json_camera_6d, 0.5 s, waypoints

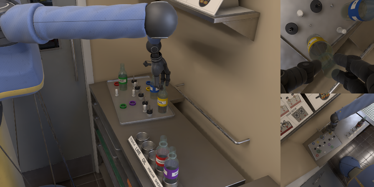R 126 -48 1541, 23 72 66, 46 -67 58, 17, tips 0 -20 176, 15 19 178, -15 19 178. Base. Camera 919, 0 -86 -50
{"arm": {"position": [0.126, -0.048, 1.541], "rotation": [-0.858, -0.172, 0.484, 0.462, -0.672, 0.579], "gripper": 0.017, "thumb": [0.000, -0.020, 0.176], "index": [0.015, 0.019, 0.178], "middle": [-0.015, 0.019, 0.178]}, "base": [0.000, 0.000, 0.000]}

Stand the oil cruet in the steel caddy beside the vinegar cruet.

{"arm": {"position": [0.125, -0.063, 1.524], "rotation": [-0.858, -0.172, 0.484, 0.462, -0.672, 0.579], "gripper": 0.000, "thumb": [0.000, -0.002, 0.168], "index": [0.015, 0.005, 0.172], "middle": [-0.015, 0.003, 0.172]}, "base": [0.000, 0.000, 0.000]}
